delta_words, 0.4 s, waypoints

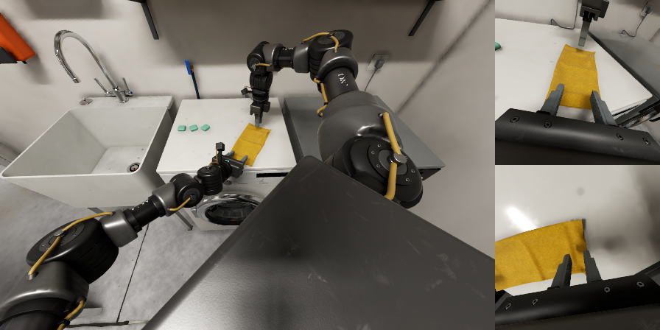R 54 511 663, 0 100 0, 40 0 92, 23. L -36 517 450, 38 41 83, 91 0 -42, 50. Camera 558, 0 79 61, 100 0 0

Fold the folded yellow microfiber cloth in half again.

R right 1 down 18 away 1 open 4 L right 3 down 7 away 6 tipaway 0
